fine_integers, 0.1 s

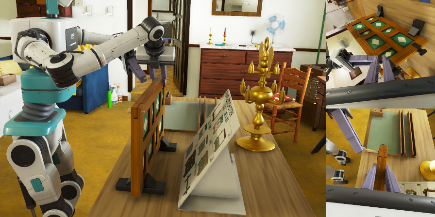R 518 -232 266, 11 59 -80, 99 -17 1, 25. L 452 -165 270, 46 -79 -40, 9 49 -87, 12. Base. Camera 499 -1497 546, 3 96 -29, 100 -2 3
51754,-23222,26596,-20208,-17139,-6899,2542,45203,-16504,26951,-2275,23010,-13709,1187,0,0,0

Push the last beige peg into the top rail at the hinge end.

51688,-23444,25015,-20201,-17048,-6855,0,45438,-16779,26654,-2289,23037,-13696,48,-1,-2,-1
